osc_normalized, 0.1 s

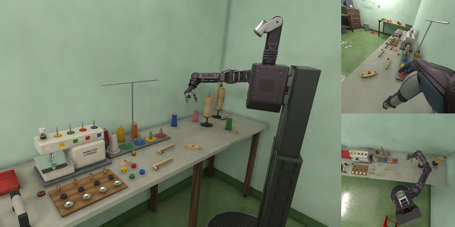R 499 -280 254, -37 27 -89, 57 82 1, 51, tips 13 -4 105, 13 83 105, 5 36 62, -9 34 55, -18 33 50. Base. Camera 107 1169 625, 34 -89 -30, -93 -37 5

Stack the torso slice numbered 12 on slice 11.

[-0.005, 0.154, -0.072, 0.001, -0.001, 0.153, -0.28, 0.000, 0.000, 0.000, 0.000, 0.000, 0.000, 0.000, 0.000, 0.000, 0.000, 0.000, 0.000, 0.000, 0.000, 0.000, 0.000, 0.000, 0.000]
